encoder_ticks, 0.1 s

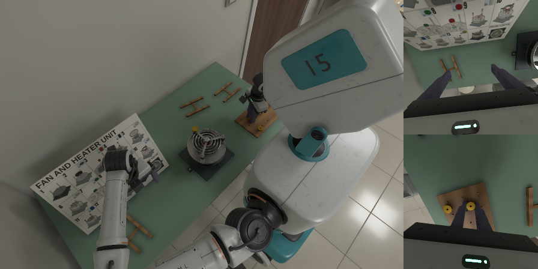R joints 97 60 -122 120 -100 66 -4, 367 -269 843, 0 0 -100, 91 -42 0, 25. L joints 113 75 -108 114 -83 91 39, 391 363 999, 0 0 -100, 0 -100 0, 124. Torso joints 390. Camera 59 388 1809, 37 -37 -85, -71 -71 0
3157,2729,661,3418,911,2802,2004,25,3339,2899,814,3349,1106,3087,2491,124,390

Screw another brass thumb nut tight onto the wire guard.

3162,2730,664,3420,916,2807,2003,0,3339,2899,814,3349,1106,3087,2491,124,390
